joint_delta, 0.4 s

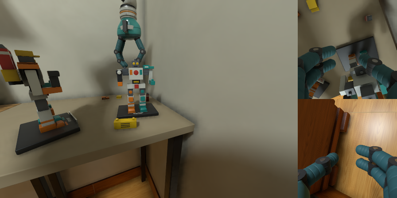R joints 41 -11 146 44 86 23 88, -127 -243 275, -62 -1 -78, 52 74 -42, 25, tips 0 -22 145, 12 21 147, -12 21 147. L joints 134 67 -96 86 -69 87 -39, 573 217 957, 1 1 -100, 11 -99 -1, 35, tips 0 26 146, 12 -25 146, -12 -25 147. Torso joints 370. Base. Head 16 17. Camera 183 26 938, 92 27 -29, 28 -96 0

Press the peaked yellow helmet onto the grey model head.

R498500498497498501504501t500501500i500500500m500500500 L477502448425504461830501t500500500i500499500m500499500 B500500500 E500500
